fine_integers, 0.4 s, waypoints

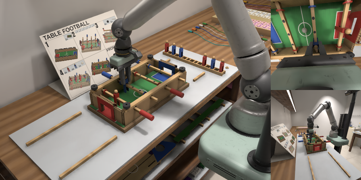R 513 149 104, 0 0 -100, 2 100 0, 19. Base. Camera -186 817 715, 57 -59 -57, -74 -67 -4
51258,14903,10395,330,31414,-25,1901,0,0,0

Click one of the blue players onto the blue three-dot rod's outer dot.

51176,14955,8982,316,31402,-14,0,4,15,0
